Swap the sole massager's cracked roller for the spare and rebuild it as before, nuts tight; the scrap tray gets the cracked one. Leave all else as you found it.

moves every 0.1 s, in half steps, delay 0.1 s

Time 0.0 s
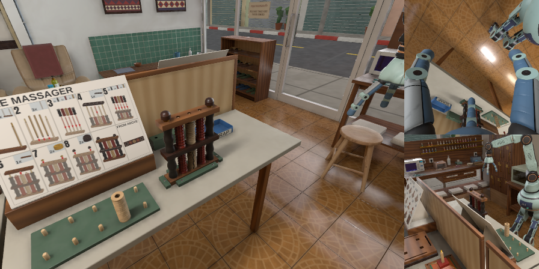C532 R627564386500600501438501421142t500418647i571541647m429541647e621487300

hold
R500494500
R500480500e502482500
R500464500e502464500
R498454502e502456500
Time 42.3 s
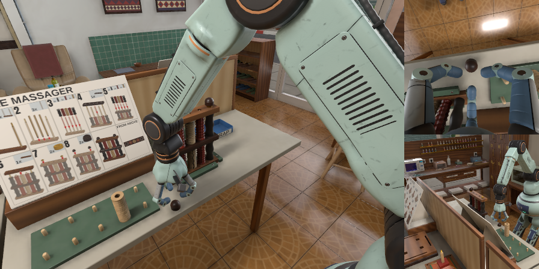C532 R476616361500600500401500514037t500473633i523513633m477514632e526491329

R512412510500600498500
R515412516500602500500
R522408525500598500500
R531402534500594498500
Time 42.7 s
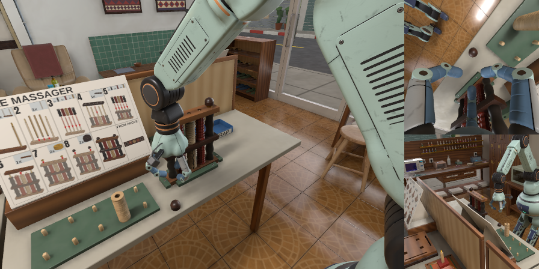C532 R479594364499600500445500583037t500473633i523513633m477514632e538480322

R545406546500596498500
R553416555500598498500
R552424565500602498500
R549426573500602498500
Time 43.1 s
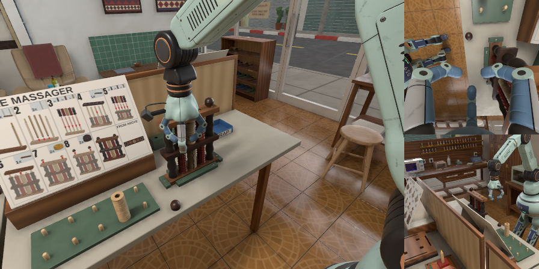C532 R489574374499600499515501599037t500473633i523513633m477514632e547476320

R544432576500600498500
R536436578499602496500
R530438580501602496500
R525442585502602498500
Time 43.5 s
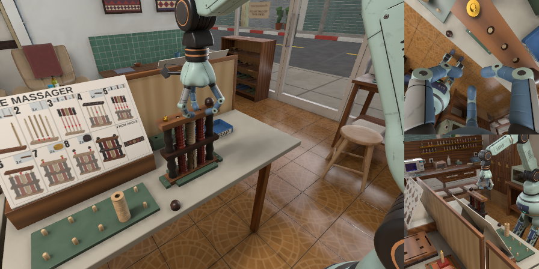C532 R498561388499600499573501568037t500473633i523513633m477514632e549476323

R522448582502600498500
R520458578502600498500
R514472569502596498500
R510488555502588498500
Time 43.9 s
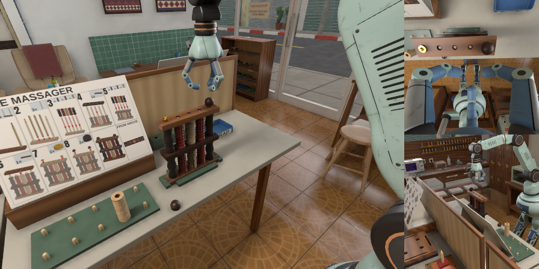C532 R503548408500600499599500490037t500473633i523513633m477514632e547483335

R509506543500576498500
R507522531500564500500
R505538518502546500500
R501542506502528498500
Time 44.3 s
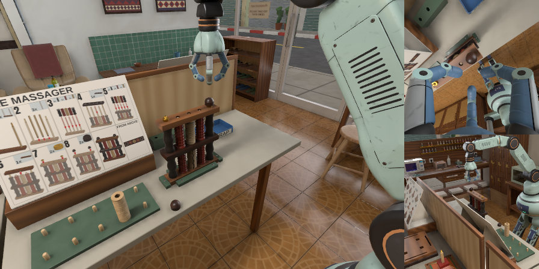C532 R505549416500600499583500444037t500473633i523513633m477514632e546487340

R500528500500514500500
R500510500500504500500
hold
hold
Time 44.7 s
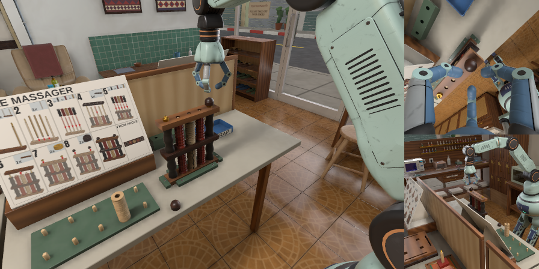C532 R505555417500600499574499433037t500473633i523513633m477514632e546487341

hold
R498522500
R498544500502500500500
R500548500
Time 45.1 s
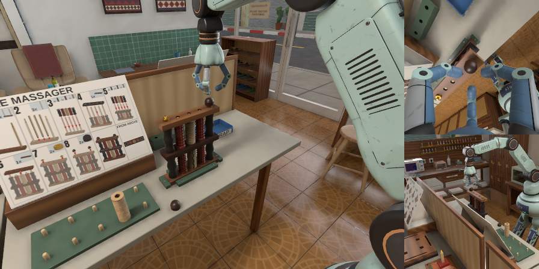C532 R505558417500600499574499433037t500473633i523513633m477514632e546487341

R500540500
R500532500
R500526500
R500514500
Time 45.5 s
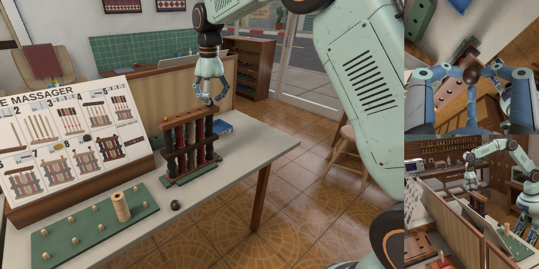C532 R505567417500600500574500433037t500473633i523513633m477514632e545488342

R500504500
hold
Rt500505500i495498500m504498501
hold
Rt500505500i495498500m504497500
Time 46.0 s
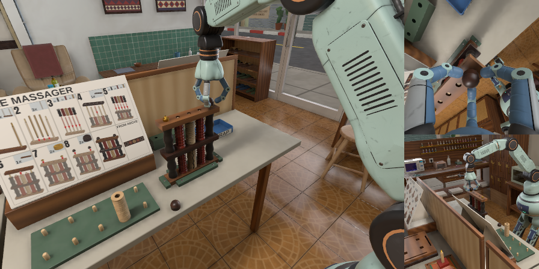C532 R505568417500600500574500433033t500476633i521512633m479513633e545488342

Rt500499500i498499500
R500502500t500504497i493496496m508495495
Rt500508494i489493492m512493492
hold
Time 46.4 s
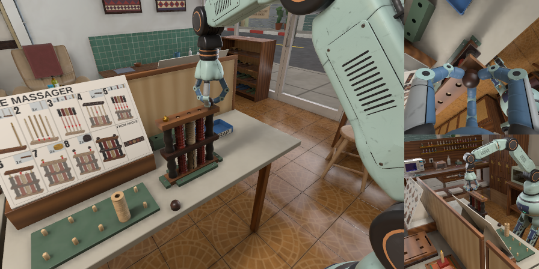C532 R505568417500600500574500433026t500478632i517510631m482511632e545488342

Rt500510494i488493491m513492491
Rt500511493i486491489m515490489
Rt500512493i485491489m516490489
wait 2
R500498502500452502500
R500498502500404502500
R502498500500386500500t500513492i485490488m517490487
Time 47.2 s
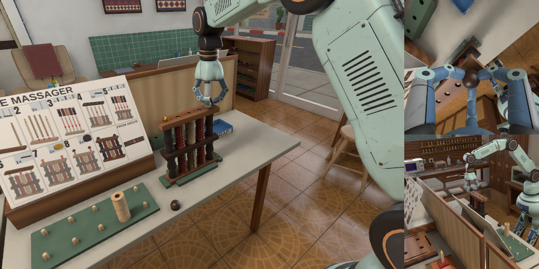C532 R505568417500600500583501444025t500478632i516510631m482511632e545488342

R500498500500386500500t500514491i483489486m519489485
R500498500500384500500t500516489i481488484m521488483
R500498500500384500500i481487483m522487482
R500498500500384500500
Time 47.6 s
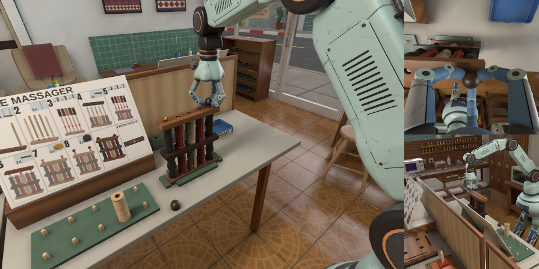C532 R505568417500600501596500526025t500478632i516510631m482511632e545488342

R500498500500386500500
R500498500500384500500m521487483
R500498500500384500500
R500498500500384500500
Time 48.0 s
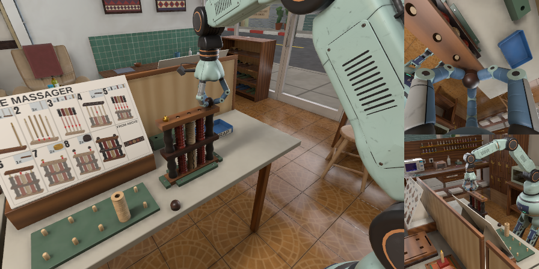C532 R505568417500600501542500591025t500478632i517510631m482511632e545488342

R500498500500384500500
R500498500500386500500i481488484m520487484
R500498500500386500500
R500498500500384500500
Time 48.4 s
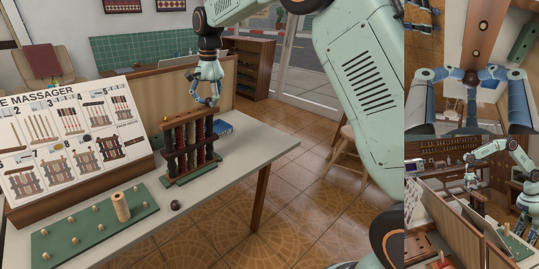C532 R505568417500600500458499591025t500478632i517510631m482511632e545488342

R500498500500384500500
R502498500500384500500
R502498500500386500500
R502498500500386500500t500515490i482488485m519487485
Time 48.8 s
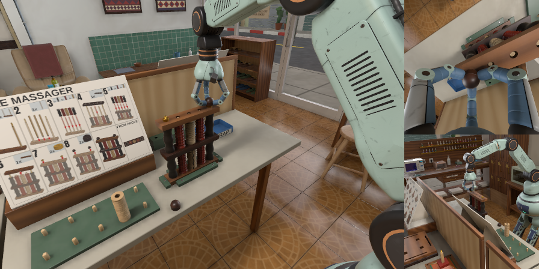C532 R504568417500600500403500526025t500478632i517510631m482511632e545488342

R502498500500382500500
R502498500500384500500
R502498500498386500500
R502498502498384500500
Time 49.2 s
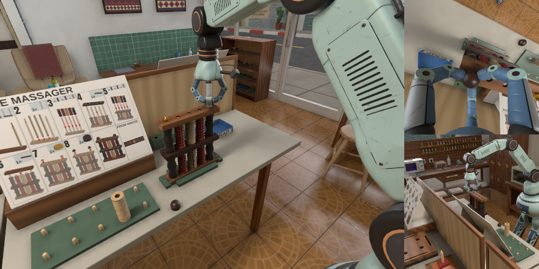C532 R505568417500600501418501443025t500478632i517510631m482511632e545488342

R502498502500382502500t500511493i486490490m515490490
R502498500500384502500t500504498i495496497m506496497
R502498500500402500500t500499500i501500500m499500500
R500498500500480500500t500497500i503502500m498502500
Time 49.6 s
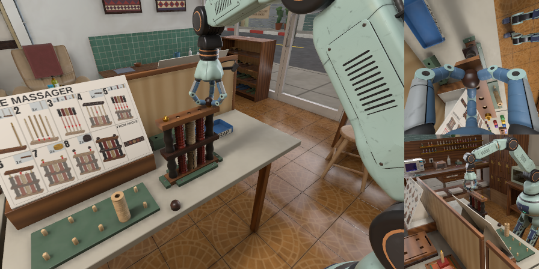C532 R505568417500600501490501400025t500478632i516510631m482511632e545488342

R500500500500564500500t500495500i504502500m497502500
R500500500500604500500
R498500500500612500500t500498500i503501500
R498500500500612500500m499501500
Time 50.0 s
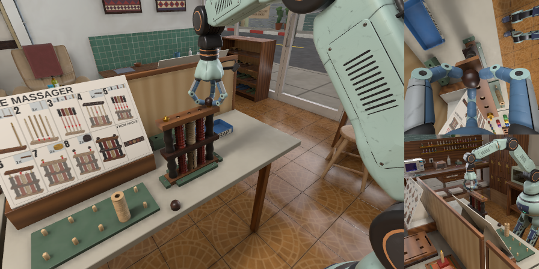C532 R505568417500600501466501406034t500473632i520512632m479513632e545488342

R498502500500614500500m499500500
R500500500500612500500m499500500
R500500500500612500500i501501500
R500500502500612500500i501501500
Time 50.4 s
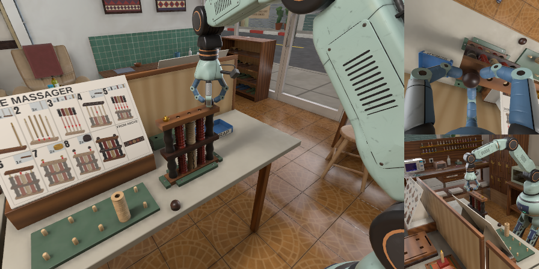C532 R505568417500600501404500474036t500473632i522513632m478513632e545488342

R500500502498612500500i501501500
R500500502498612500500i500500501
R500500500500612500500
R500500500500612498500
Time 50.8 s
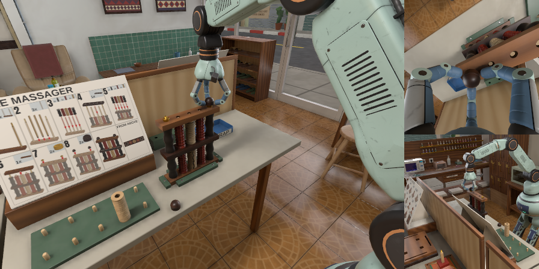C532 R505568417500600500411500545037t500473632i523513632m477513632e545488342

R500500500500612498500
R500500502502612500500
R500500502502612500500
R502498500500612500500
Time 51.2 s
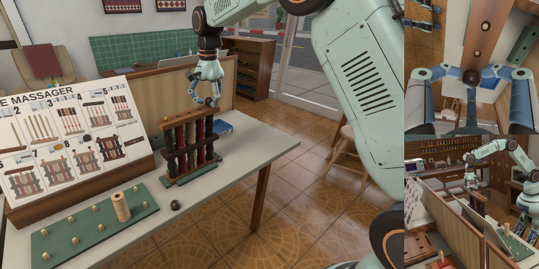C532 R505568417500600501484499599037t500473632i523513633m477513632e545489342

R502500500500614500500
R500500500500612500500
R500500500500612500500
R500500500500612500500
